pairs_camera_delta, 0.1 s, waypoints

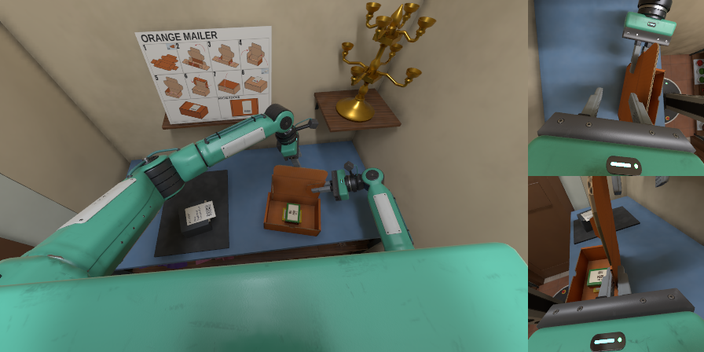R 204 51 794, -88 17 44, 11 -83 55, 8. L 131 -59 743, 41 55 73, -12 82 -56, 50. Base. Head -5 56. Camera 1702, 0 -56 -83

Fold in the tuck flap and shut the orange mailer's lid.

R: position x=+0 y=+0 z=+0 rotation rx=+0.1 ry=+0.3 rz=+0.0 grip=-8 | L: position x=+1 y=+4 z=-3 rotation rx=+0.0 ry=+0.5 rz=-0.3 grip=-1 | base forward=+0 left=+0 turn_left=+0.0 | head pan=-0.1 tilt=+0.0
